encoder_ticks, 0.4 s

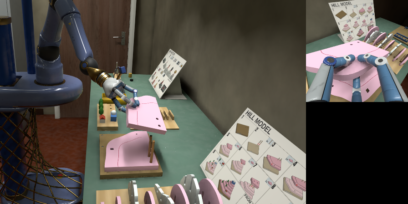R joints 66 34 6 110 -38 -29 140, 447 -526 226, 69 -57 -45, -72 -54 -43, 16, tips 0 -14 143, 10 4 143, -21 10 147. Torso joints 596. Base. Camera 295 -1454 617, 22 90 -36, 98 -20 9
2795,2431,2114,3296,1616,1715,3639,16,0,-14,143,10,4,143,-21,10,147,596,0,0,2048

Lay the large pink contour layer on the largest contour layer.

2817,2473,2096,3293,1648,1629,3614,1,0,-8,141,3,2,138,-2,1,138,596,0,0,2048
